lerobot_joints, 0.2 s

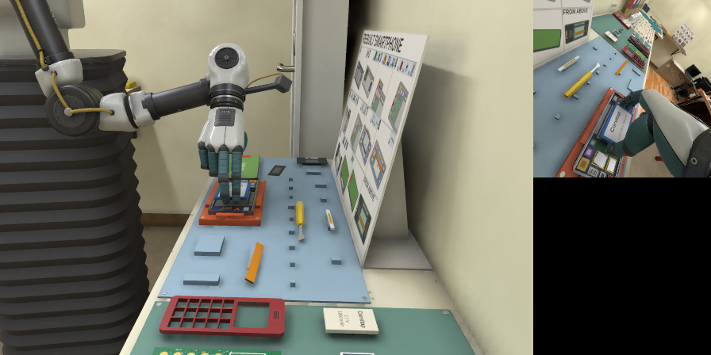R joints 12 7 93 -31 -107 90, 397 -384 859, 1 0 -100, -17 -98 0, 75, tips 15 2 124, 24 93 126, 7 92 126, -10 41 61, -21 40 56. Torso joints 398. Base. Camera 361 -1104 1132, 12 93 -34, 99 -13 0
{"j1.pos": 11.9, "j2.pos": 7.5, "j3.pos": 92.5, "j4.pos": -31.0, "j5.pos": -106.8, "j6.pos": 89.9, "grip.pos": 78, "thumb_x.pos": 14.9, "thumb_y.pos": 2.5, "thumb_z.pos": 124.5, "index_x.pos": 23.8, "index_y.pos": 92.8, "index_z.pos": 125.5, "middle_x.pos": 6.5, "middle_y.pos": 92.4, "middle_z.pos": 125.6, "ring_x.pos": -9.8, "ring_y.pos": 40.7, "ring_z.pos": 61.5, "little_x.pos": -21.3, "little_y.pos": 40.0, "little_z.pos": 55.6, "t1.pos": 398.5, "forward.pos": 0.0, "left.pos": 0.0, "turn_left.pos": 0.0}

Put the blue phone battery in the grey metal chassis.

{"j1.pos": 12.2, "j2.pos": 7.8, "j3.pos": 91.7, "j4.pos": -30.0, "j5.pos": -107.2, "j6.pos": 89.7, "grip.pos": 63, "thumb_x.pos": 14.8, "thumb_y.pos": 6.6, "thumb_z.pos": 125.1, "index_x.pos": 23.7, "index_y.pos": 91.2, "index_z.pos": 125.7, "middle_x.pos": 6.5, "middle_y.pos": 90.2, "middle_z.pos": 125.5, "ring_x.pos": -9.9, "ring_y.pos": 40.4, "ring_z.pos": 61.4, "little_x.pos": -20.7, "little_y.pos": 39.5, "little_z.pos": 55.9, "t1.pos": 398.5, "forward.pos": 0.0, "left.pos": 0.0, "turn_left.pos": 0.0}
